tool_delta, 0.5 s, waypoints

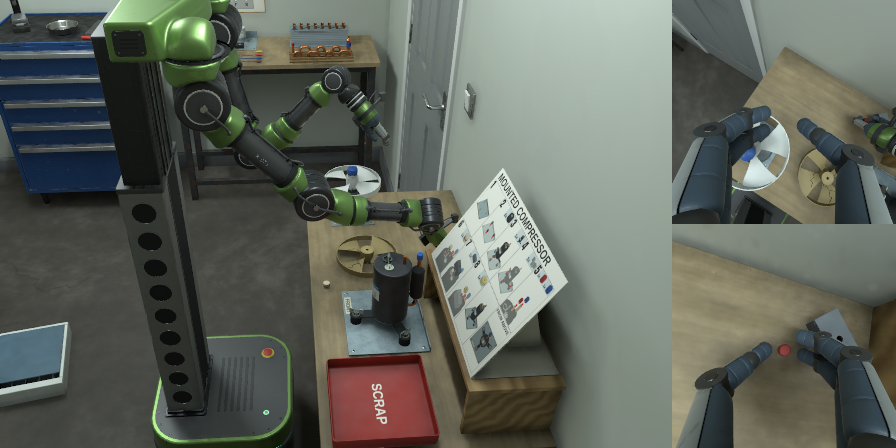R 353 1173 1444, 53 85 -1, 36 -23 -91, 26, tips 0 -22 145, 12 21 147, -12 21 147. L 144 898 1686, 45 85 28, 52 0 -85, 29, tips 0 23 146, 12 -22 146, -12 -22 147. Base. Camera 2017, 0 59 81, 100 -1 0

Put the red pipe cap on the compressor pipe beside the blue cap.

R500500505499500498491t500504500i500495500m500494500 L499500499500500500499t500500500i500499500m500500500 B500500500
